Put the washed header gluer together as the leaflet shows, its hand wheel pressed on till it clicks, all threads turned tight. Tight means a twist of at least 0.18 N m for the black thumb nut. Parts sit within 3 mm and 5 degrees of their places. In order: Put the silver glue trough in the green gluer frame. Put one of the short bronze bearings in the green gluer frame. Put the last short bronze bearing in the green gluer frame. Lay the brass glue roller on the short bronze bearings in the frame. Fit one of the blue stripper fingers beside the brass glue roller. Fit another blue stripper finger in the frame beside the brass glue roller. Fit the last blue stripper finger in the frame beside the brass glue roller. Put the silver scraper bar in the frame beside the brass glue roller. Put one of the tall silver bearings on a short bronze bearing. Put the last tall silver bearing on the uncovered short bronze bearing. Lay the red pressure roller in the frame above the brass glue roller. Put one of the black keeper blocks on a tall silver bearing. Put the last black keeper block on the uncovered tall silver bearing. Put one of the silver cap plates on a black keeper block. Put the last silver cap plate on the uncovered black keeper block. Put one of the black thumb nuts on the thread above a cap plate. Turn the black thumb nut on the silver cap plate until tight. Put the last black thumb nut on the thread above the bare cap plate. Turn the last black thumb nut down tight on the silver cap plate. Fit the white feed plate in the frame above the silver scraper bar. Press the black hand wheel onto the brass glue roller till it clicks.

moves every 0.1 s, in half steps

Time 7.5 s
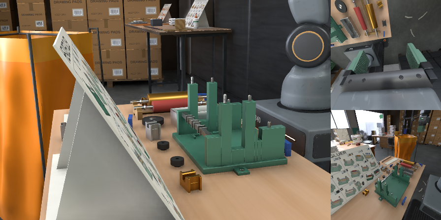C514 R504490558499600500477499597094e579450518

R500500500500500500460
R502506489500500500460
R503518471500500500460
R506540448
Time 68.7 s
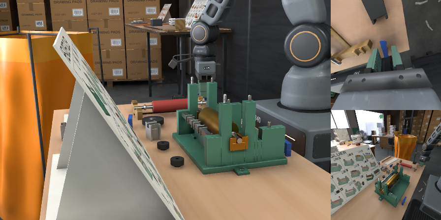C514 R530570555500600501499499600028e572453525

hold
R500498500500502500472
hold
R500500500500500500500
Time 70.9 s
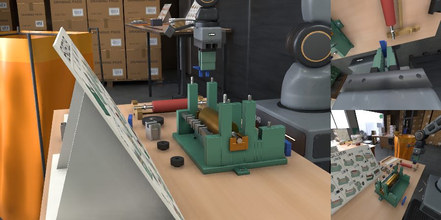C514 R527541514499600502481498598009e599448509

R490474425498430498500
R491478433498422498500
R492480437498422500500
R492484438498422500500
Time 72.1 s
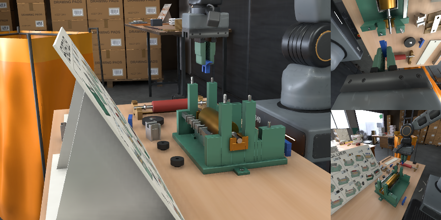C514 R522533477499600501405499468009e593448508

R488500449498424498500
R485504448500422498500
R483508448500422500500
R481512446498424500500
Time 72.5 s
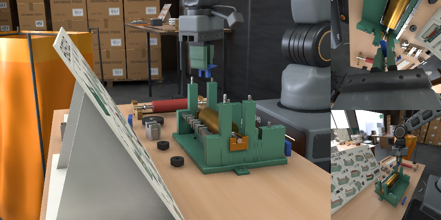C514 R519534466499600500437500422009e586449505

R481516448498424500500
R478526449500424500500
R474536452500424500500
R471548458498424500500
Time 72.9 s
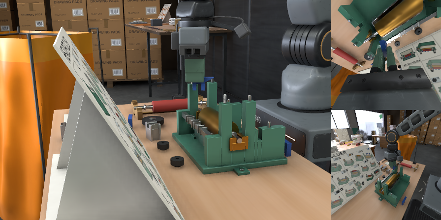C514 R514540455500600500489500401009e577451498

R471556468498428500500
R477552483498448500500
R485540492500470500500
R494522499500486502500
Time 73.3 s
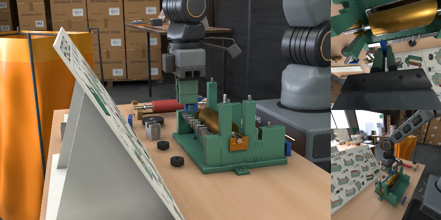C514 R509550451500600500522500402009e569455492

hold
hold
hold
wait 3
R500502500
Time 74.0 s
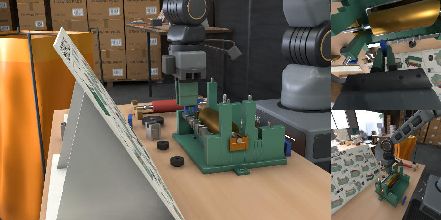C514 R509550452499600500523500403009e569455491

R500504500
R500504500
R500504500
R500506500
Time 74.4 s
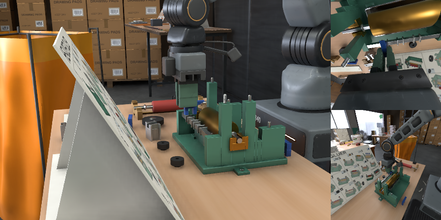C514 R509551451499600500523500403009e568455491

R500506500
R500506502
R500506502
R500508500
R500500500
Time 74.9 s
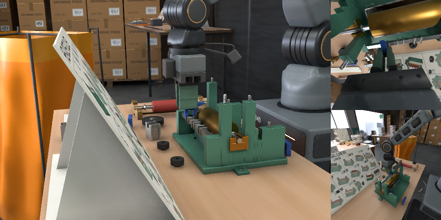C514 R509552452499600500523500403009e568455491

hold
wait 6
R498502500
hold
hold
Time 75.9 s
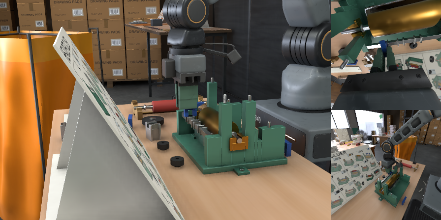C514 R509552452499600500523500403009e568455491

R498504500
hold
hold
R500502500
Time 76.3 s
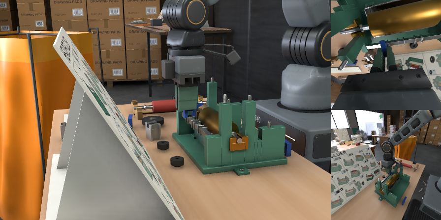C514 R509553452499600500523500403009e568456491

R502504500
R502506500
R502508500
R500512500
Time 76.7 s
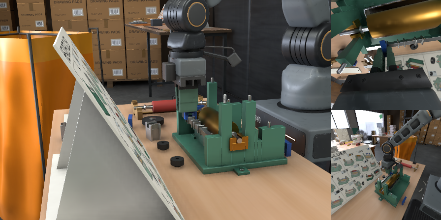C514 R509554452499600500523500403009e567456490

R500510500
R500510500
R500510500
R500508500
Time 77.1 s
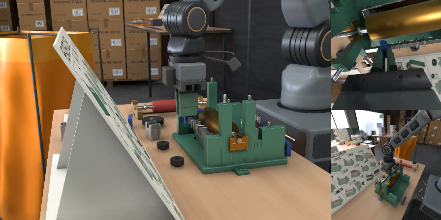C514 R509556452499600500523500403009e566456490

R500506500
hold
hold
R500502500498500500510
R500502500498500500509
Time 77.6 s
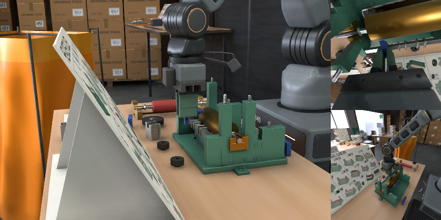C514 R509557452499600500523500403009e566456490

hold
hold
hold
hold
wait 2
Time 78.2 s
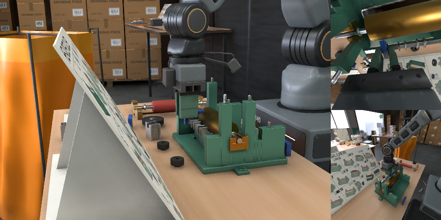C514 R509557451499600499523499403018e566457490

R500480500500502500510
R497462505500504500500
R485462519500518502500
R469478533500538500500
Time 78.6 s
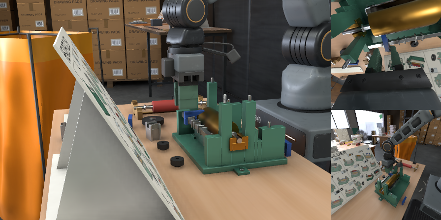C514 R508551453498600499517500401028e568455492

R455494548500558500500
R448504557500572500500
R447508557500578500500
R452510552500580500500
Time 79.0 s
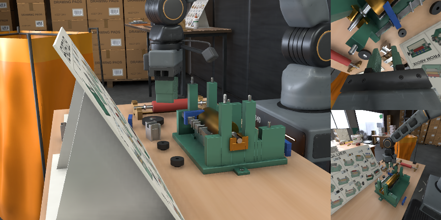C514 R498551464499600499468499405028e563456495

R453512550500580500500
R455514550500580500500
R453516550500580500500
R453518550500578500500
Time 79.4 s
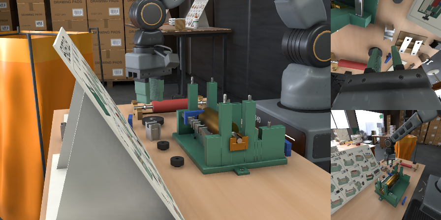C514 R488554475499600499421499439028e557459497

R452524554500578500500
R450528555500576500500
R459530545500562500500
R469530533500544500500
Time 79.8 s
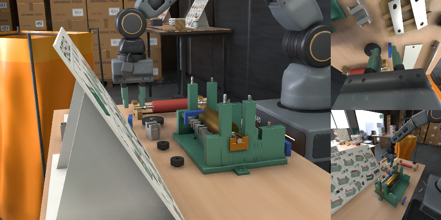C514 R478560485499600499401499488028e548465500

R485520519500524502500
R495508507
hold
hold
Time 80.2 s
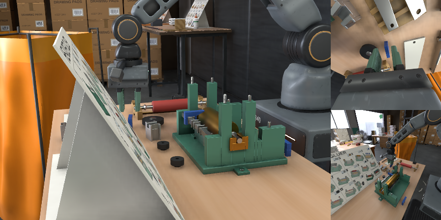C514 R476562488499600499400498498028e546466501

hold
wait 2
R500510500
R498520500502500500500
R498530500
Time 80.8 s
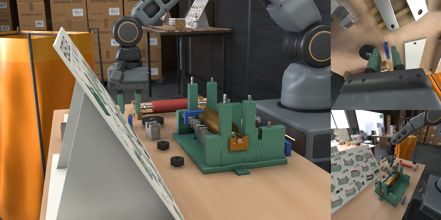C514 R476564488499600500400499498028e545467500

R498532500
R500524500
R500516500
R500508500
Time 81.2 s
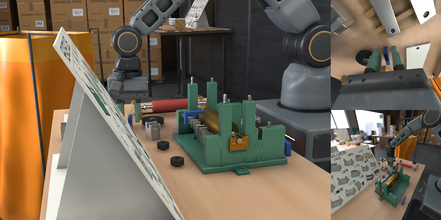C514 R475569488499600500400499498028e543469500

hold
hold
R500500500500500500472
hold
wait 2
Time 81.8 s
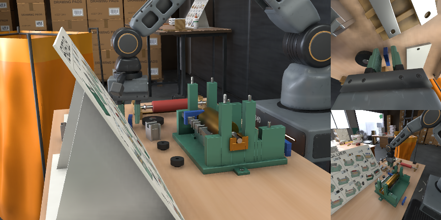C514 R475570488499600500400499498022e542469500

hold
hold
hold
hold
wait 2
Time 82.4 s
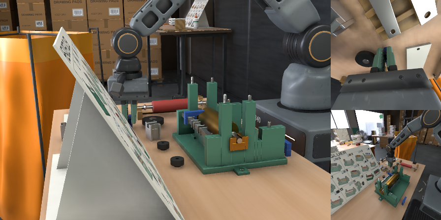C514 R475570488499600500400499498009e542469500

R502480500500502500500
R504460497500508500500
R514442484500520500500
R525434466500536498500
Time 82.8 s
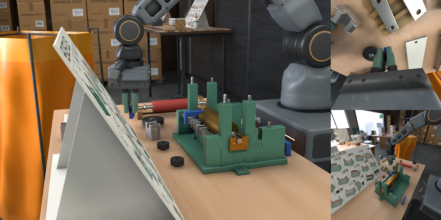C514 R477561485498600500400498509009e546466500

R542436445500552498500
R554444431500564500500
R558458422500570500500
R560468419498570500500
